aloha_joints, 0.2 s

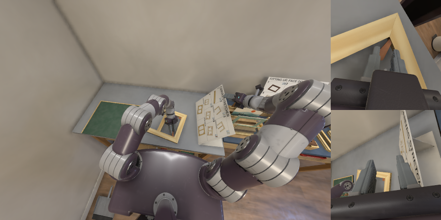R joints 35 17 27 98 -98 -46 -91, 525 -317 347, 69 39 -62, 4 -87 -50, 40. L joints -17 64 42 41 -157 -65 46, 379 8 44, -56 -21 -80, -64 73 25, 24. Torso joints 877. Base. Camera 14 9 881, 55 9 -83, 15 -99 0
[-0.294, 1.115, 0.735, 0.721, -2.733, -1.136, 0.809, 0.25, 0.602, 0.303, 0.478, 1.707, -1.709, -0.796, -1.589, 0.42, 0.877, 0.000, 0.000, 0.000]

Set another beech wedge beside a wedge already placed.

[-0.285, 1.072, 0.752, 0.785, -2.703, -1.070, 1.105, 0.45, 0.603, 0.303, 0.478, 1.708, -1.709, -0.796, -1.589, 0.42, 0.877, 0.000, 0.000, 0.000]
